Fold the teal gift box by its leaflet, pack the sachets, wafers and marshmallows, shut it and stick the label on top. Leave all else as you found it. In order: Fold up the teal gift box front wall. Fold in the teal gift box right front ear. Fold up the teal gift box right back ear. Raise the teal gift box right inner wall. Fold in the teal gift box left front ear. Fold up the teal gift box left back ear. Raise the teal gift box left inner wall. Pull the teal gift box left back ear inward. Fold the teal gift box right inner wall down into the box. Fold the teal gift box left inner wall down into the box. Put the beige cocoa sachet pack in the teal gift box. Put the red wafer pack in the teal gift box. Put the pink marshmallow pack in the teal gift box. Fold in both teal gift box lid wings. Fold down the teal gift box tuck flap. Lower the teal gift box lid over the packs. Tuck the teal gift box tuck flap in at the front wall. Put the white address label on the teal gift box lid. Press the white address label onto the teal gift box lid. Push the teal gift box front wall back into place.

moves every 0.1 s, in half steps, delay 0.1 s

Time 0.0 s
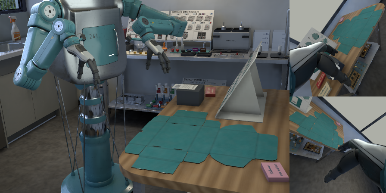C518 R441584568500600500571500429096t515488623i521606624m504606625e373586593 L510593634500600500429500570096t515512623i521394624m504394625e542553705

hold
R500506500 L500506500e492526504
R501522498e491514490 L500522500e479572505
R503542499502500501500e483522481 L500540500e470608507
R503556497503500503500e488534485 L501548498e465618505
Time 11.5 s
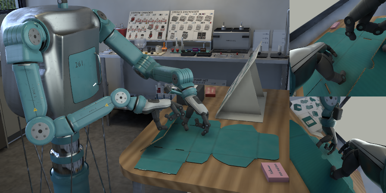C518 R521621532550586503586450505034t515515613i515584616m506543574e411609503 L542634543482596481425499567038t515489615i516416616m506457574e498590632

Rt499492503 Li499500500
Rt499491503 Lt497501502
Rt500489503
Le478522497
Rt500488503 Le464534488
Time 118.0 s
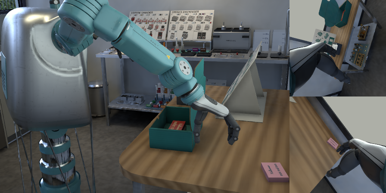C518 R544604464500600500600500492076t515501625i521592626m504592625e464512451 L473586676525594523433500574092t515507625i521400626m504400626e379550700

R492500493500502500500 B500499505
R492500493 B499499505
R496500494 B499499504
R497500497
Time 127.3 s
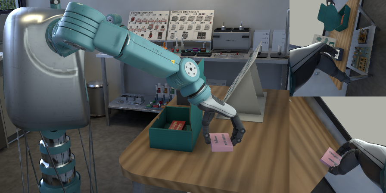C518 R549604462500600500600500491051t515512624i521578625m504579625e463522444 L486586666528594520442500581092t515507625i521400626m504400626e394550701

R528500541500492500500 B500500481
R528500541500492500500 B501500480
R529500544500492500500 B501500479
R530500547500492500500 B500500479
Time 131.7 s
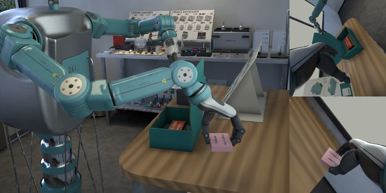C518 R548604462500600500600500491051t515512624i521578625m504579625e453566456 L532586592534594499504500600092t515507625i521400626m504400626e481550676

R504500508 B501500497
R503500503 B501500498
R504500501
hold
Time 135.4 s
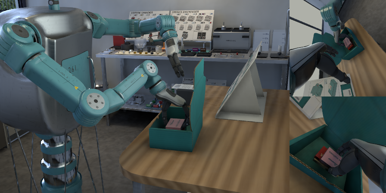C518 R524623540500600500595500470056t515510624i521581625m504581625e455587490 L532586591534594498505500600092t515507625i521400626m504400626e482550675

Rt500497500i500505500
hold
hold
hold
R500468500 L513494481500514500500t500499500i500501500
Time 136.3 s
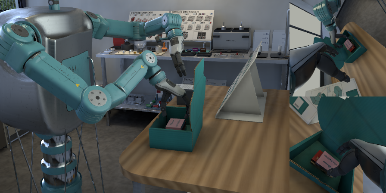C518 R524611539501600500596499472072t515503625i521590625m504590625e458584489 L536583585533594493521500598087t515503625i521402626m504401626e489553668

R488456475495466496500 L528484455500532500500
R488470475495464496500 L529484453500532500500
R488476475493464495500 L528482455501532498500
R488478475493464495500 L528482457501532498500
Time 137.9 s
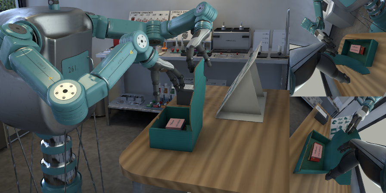C518 R516586518520598493570491571092t515493624i521600626m504600625e448569453 L550575561525594476571500571091t515506624i521400625m504400626e509551632

R513484481495464496500
R517484482494464494500
R519484483494464494500
R522484484495462496500
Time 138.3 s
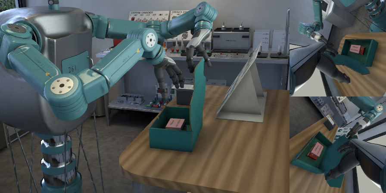C518 R519583514525597495548492588091t515493624i521599625m504600625e448565451 L550575561525594476571500571091t515506624i521400625m504400626e509551632

R525486483495462496500
R527486484494464494500
R526486486493464495500
R526484486493464495500
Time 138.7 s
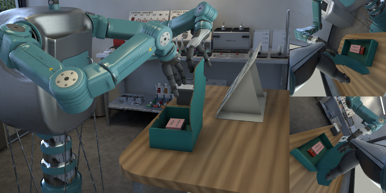C518 R525579511530595499521494598091t515493624i521599625m504600625e452561453 L550575561525594476571500571091t515506624i521400625m504400626e509551632

R526486486494464494500
R527486484494464494500
R526486486493466495500
R515492493497478497500
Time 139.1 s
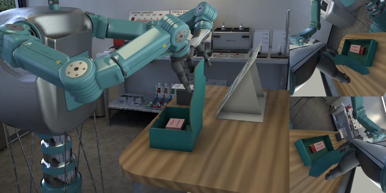C518 R531576508533594504494498600091t515493624i521599625m504600625e458555458 L550575561525594476571500571091t515506624i521400625m504400626e509551632

R505498498
hold
hold
R502518505 L499520497
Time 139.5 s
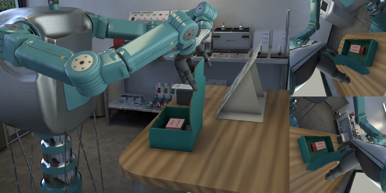C518 R533575507534594506484499599091t515493624i521599625m504600625e461553461 L550575561525594476571500571091t515506624i521400625m504400626e509551632

R506538508 L498538495
R507550511 L499548491500498500500
R507550511 L499552491
R506550508 L499550491
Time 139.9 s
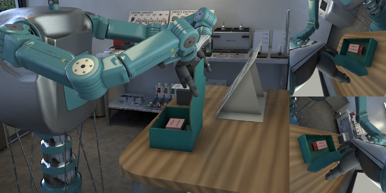C518 R534582508534594506484499599091t515493624i521599625m504600625e461556462 L550582560525594476570500571091t515506624i521400625m504400626e509554632

R504546506498502499500t500502500i500499500m500498500e497514501 L498544493500498500500t500499500i500502500m500502500
R501526504498514499500t500505501i500497501 L499526497500484500500t500495501i500503501m500501500e494510517
R495506502500528500500t500501500i500498500 L496508501500470500500t500497500i500502500m500501500
R491500501500536500500t500504500i500497500m500498500 L493500502500464500500t500496501i500502501
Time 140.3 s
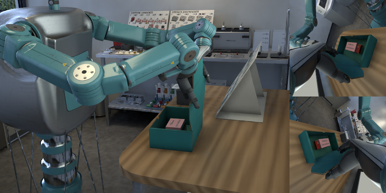C518 R535591510534594504488500599088t515495625i521598626m504599625e460560462 L550590559526594478566500575088t515505624i521402625m504401626e507559633

R490500503500538500500t500512501i500493501m500496500 L489500502500464500500t501490501i500507501m500503500
R490500505500536500500t501526501i499484501m500490500 L489498502500464500500t501477501i499515501m500508500
R487500506502536501500t503536498i499477500m499485500 L485498501498464499500t503466499i499522500m500513500
R488500511502534501500 L484498497498466499500t503468498i499518500m500513500
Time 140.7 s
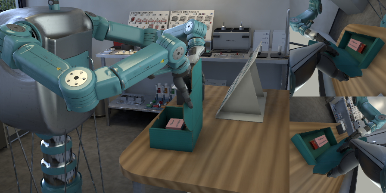C518 R532590510534594494515501599074t513505625i521590627m505598625e455563457 L548590560531594486544499590075t514496625i521410627m505402625e505560641

R489500513501532498500t503525494i500485497m499486499 L483500494498468499500t503473494i500516497m499514499
R491500514501530498500t503523492i500482495m499478497 L485502495500470500500t503475491i500520494m500523497
R493498514500530500500t502516494i500487496m499484498 L484500492499472502500t502482493i500515495m500516498
R495498515500526500500t501503499i500499500m500492500 L486498491499476502500t501496498i500502499m500508499
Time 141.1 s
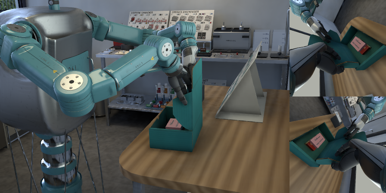C518 R530591512532594487538500592026t515532623i520566624m505579624e452565455 L545590560534594493521499598025t515467623i520434624m504421625e502561646

R497498514500522500500t501492502i501509502m500500501 L490500492500478500500t500509502i501491502m500500501
R498500512500520500500t500479503i501519503m500509502 L493500491500480500500t500522504i501480504m499491502
R498500512500520500500t500488502i501508502m500502501 L493500491500480500500t500514503i501490503m499497502
R498500512500520500500t501487501i500509501m500506501 L493500491500480500500t501515501i500490501m499492501
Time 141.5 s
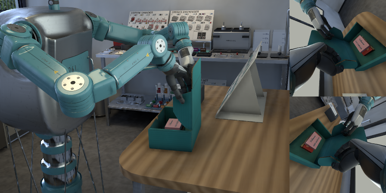C518 R529590514529594481554500584030t515526624i521569624m504572624e453565456 L543590558534594499504500600028t515473623i521431624m505428624e502561646

R499500510500518500500t502495500i500501500m500501500 L494500494500482500500t501506500i500499500m500497501
R499500510500516500500t502492500i500506500m500506500 L496500492500484500500t502509500i500495500m500491501
R501500509500516500500t502497500i500502500m500502500 L496500492500484500500t502503500i500499500m500495500
R501500509500516500500t502500500i500501500 L496500492500484500500t502501500
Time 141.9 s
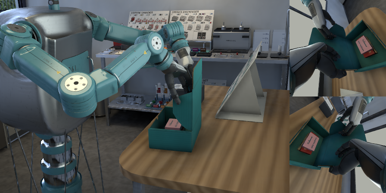C518 R528590516526594478565500576049t514512624i521576625m504577625e454566458 L541590557534594503491500600050t514488624i521423625m504423626e502562645

R501500509500516500500t502501500i500497500m500497500 L496500492500484500500t501499500i500503500m500503500
R502500507500516500500t501509500i500495500m500498500 L497500490500484500500t501486499i500508499m500504499e505496491
R502500507500514500500t502523497i499488498m500494499 L499500491500486500500t502472496i499516497m500509498
R502500507500514500500t503535492i499481495m500491497 L498500493500486500500t503462491i499521495m500511497
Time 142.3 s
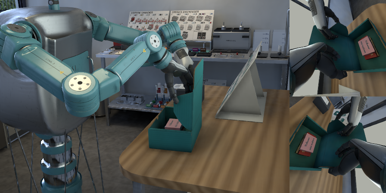C518 R529590517523594475574500568050t514511624i521576625m505576625e456567461 L541590555533594507479500598050t514488624i521425625m504423625e503562643

R504500508500514500500t503533491i499482495m500491497 L498500493500486500500t503471492i499515496
R504500508500512500500t503527490i500483495m500488497 L499498491500488500500t503478492i500514496m500512498
R504498508500510500500t501511497i500492499m500492500 L498498493501490498500t499520505i501487504m500498502
Rt499477507i501515505m500504503 Lt498526507i501483505
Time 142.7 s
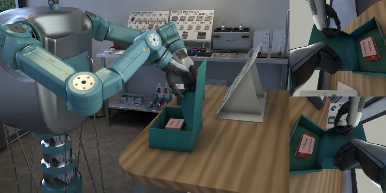C518 R529591519521594473580500560003t516543618i520557621m505566622e457567463 L540591554532594510469500595003t517457619i520443621m504434622e504562640

Rt498473507i501518505 Lt498528506i501482504
Rt499471505i501517503 Lt499518502i500494501
Rt500483501i500504500 Li500501499
Ri500498499 Lt501502500
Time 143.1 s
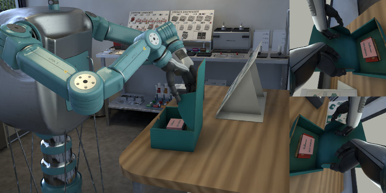C518 R529590519520594472581500558037t514518625i521572626m505569625e458567464 L540590554533594512467500594043t514486626i521427626m504430625e504563639

R500500500500502500500t501499500 L501500498500498500500t501497500i500502500
R500498500500498500500t501500500i500501500m500503500 L502498501499502502500i500498500m500497500
R497498497500488500500t501503500 L501496504499512502500t501495499i500498500
R496496492500482500500t501502499i500504500m500505500 L501496509500518500500t501497499i500496500m500495501
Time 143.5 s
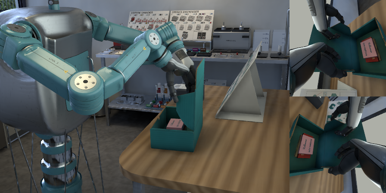C518 R529590519520594472581500559045t515510625i521571625m505570625e458567464 L540590554532594511467500595044t514488625i521429625m504430625e504563639

R494496492500480500500t501503499 L499496508500520500500t501497499
R496494492500480500500t500501499i500505500m500505500 L501496509500520500500t501500499i500495500m500495500
R496496492500480500500 L501496509500520500500
R496494492500480500500t500498500i500505500m500505500 L501494509500520500500t500503499i500495500m500495500
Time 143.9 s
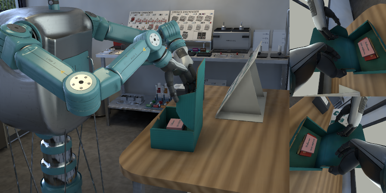C518 R528589518524594475572500570048t515512624i521575625m504575625e456566461 L540589555533594506481500598046t515486624i521425625m504424626e503561643

R496492492500480500500 L501492509500520500500
R497492490500480500500t500496500i500505500m500505500 L503492510500520500500t500504500i500495500m500495500
R499492491500480500500 L504492508500520500500t500503500
R501490492500480500500t500497500i500505500m500505500 L504492508500520500500t500505500i500495500m500495500
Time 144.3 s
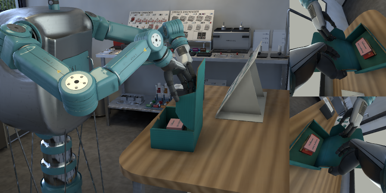C518 R528588516527594479560500580055t515510624i521580625m504581625e454565458 L541588557534594501496500600055t515489624i521420625m504419625e503560645

R501490490500480500500t500499500 L506492508500520500500t500504500
R499492489500478500500t500497500i500505500m500505500 L506490508500520500500t500504501i500495500m500495500
R499492491500478500500t500498500 L504490506500520500500t500502501
R493476489502486501500 L500478513499516502500
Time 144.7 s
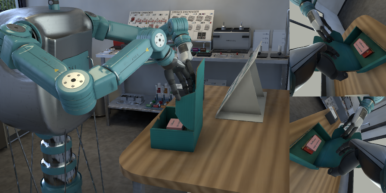C518 R528586514531594484547500588064t515507624i521586625m504586625e453563456 L542586558534594496512500599065t515494624i521414625m504414625e503559646

R484446486503496499500 L495454521t500499500
R484432486506506496500t500506500i500495500m500495500 L493444533494498504500t500502500i500497500m500497500
R495440490514518490500 L498454542485490512500
R507454492520524486500t500506500i500495500m500495500 L506474544479484518500
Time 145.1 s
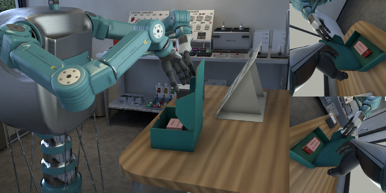C518 R526576512533594488543497590066t515506624i521587625m504587625e453560453 L541578563533594492518502598069t515495624i521411625m504411625e502555650

R515464494520526486500t500505500i500495500m500495500 L511488542476484519500
R515468494520526486500t500508500i500495500m500497500 L510494539477484517500
R515468494520524484500t500501500i500498500 L510494539479484518500
R515470494520524484500t500507500i500495500m500497500 L510494539479484518500
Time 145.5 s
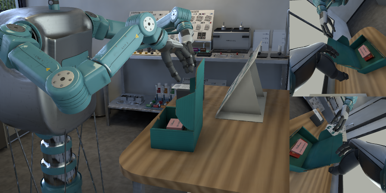C518 R528567511541591494558479579051t515514624i521580625m504581625e450561451 L542574571522595479505520598073t515497625i521409625m504409625e496556659

R516470495520526484500t500498500i499500500m500499500 L512496540477484517500
R516470497520526484500 L509498541477484517500e468496538
R516472497520524486500i500502500 L509496541477484517500
R517472500520524484500 L509496530482488515500
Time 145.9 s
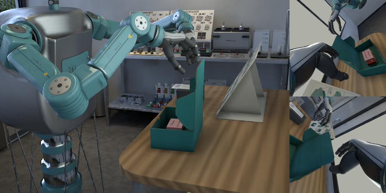C518 R532561510551586499568461562048t515516624i521578625m504579625e448565451 L544572580512593465490536593073t515497625i521409625m504409625e490556667

R518474502519526483500
R520478505518526485500 L501502503499498502500
R522482510520526486500
R526488517520526484500
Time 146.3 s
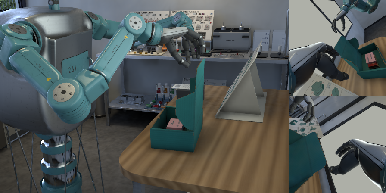C518 R536555510560580501572445542050t515514624i521579625m504579625e449570455 L545572583508591458482542589073t515497625i521409625m504409625e487556670

R530494523520526484500
R532500530519524483500
R535504540519524483500e520530564
R537508545518526485500e521518560
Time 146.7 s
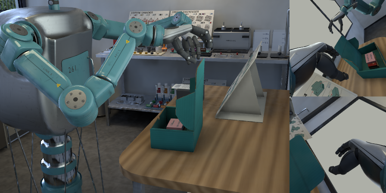C518 R543553515569572500571432519050t515514624i521579625m504579625e453577466 L545572583508591459482542589073t515497625i521409625m504409625e487556670

R538510543518524485500e521514562
R529508533513518487500e512514551
R513504517506508494500
hold
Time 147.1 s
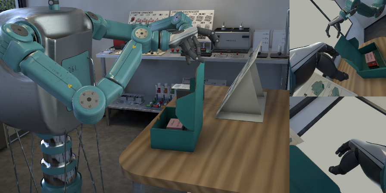C518 R551554523576565497565424498050t515514624i521579625m504579625e457581479 L545572583508591459482542589073t515497625i521409625m504409625e487556670

hold
hold
hold
R500520500
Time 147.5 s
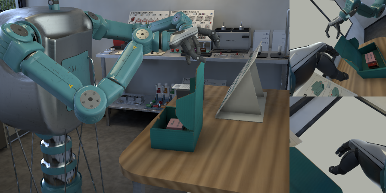C518 R551554524577564497564423497050t515514624i521579625m504579625e457581479 L545572583508591459482542589073t515497625i521409625m504409625e487556670

R497538501500498500500
R479534505
R460520512
R452522515
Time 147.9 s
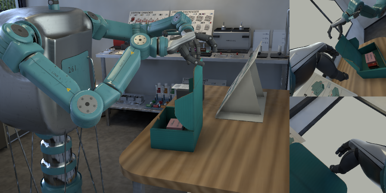C518 R548558525577564498564423498044t515520624i521579625m504579625e454584479 L545572583508591459482542589073t515497625i521409625m504409625e487556670

R454526516t500491501
R457534515t501489501e473526497
R459540513t501486501
R463548510t502483501
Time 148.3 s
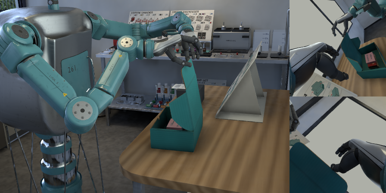C518 R537561528577564498564423498040t514524624i521579625m504579625e450589479 L544572583509591459482542589073t515497625i521409625m504409625e487556670

R469554510t502482500
R479554505499502508500t502481500
R484540503501500515500t501487499
R491528501500500525500t501493500
